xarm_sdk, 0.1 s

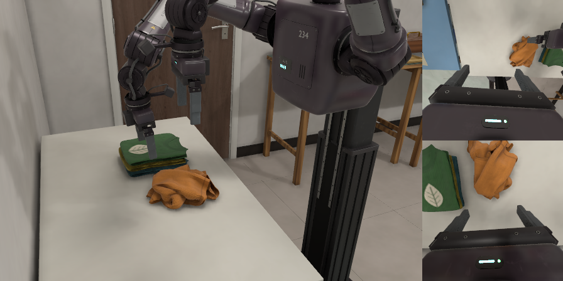R 527 -119 187, -11 0 -99, 2 100 0, 110. L 484 96 368, 0 0 -100, -12 -99 0, 105. Base. Camera 774 839 685, -38 -81 -44, -91 42 1
right.set_servo_cartesian([527.1, -118.5, 186.5, -179.8, -6.3, 178.9])
right.set_gripper_position(850)
left.set_servo_cartesian([483.5, 95.9, 367.8, -179.9, 0.2, -7.0])
left.set_gripper_position(809)
base.move(0.0, 0.0, 0.0)

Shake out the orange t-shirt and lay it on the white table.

right.set_servo_cartesian([526.4, -118.6, 181.8, -180.1, -6.2, 179.0])
right.set_gripper_position(835)
left.set_servo_cartesian([468.2, 89.1, 357.8, -179.9, 0.2, -13.1])
left.set_gripper_position(782)
